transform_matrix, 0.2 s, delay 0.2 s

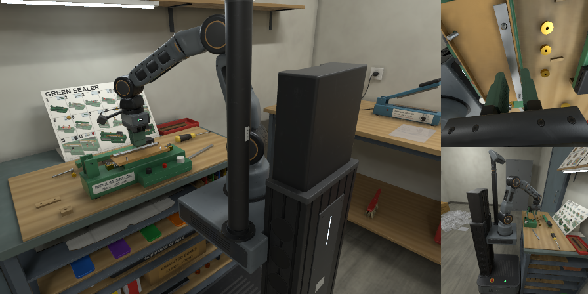R 384 204 128, 0 0 -100, 100 -3 0, 21. Base. Camera -452 576 467, 68 -62 -39, -68 -74 -2
matrix: 0.033 0.999 0.002 0.384 0.999 -0.033 -0.004 0.204 -0.004 0.002 -1.000 0.128; gripper: 0.021
base: 0.000 0.000 0.000

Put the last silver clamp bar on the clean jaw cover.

matrix: -0.029 1.000 0.000 0.377 1.000 0.029 0.001 0.126 0.001 0.000 -1.000 0.138; gripper: 0.025
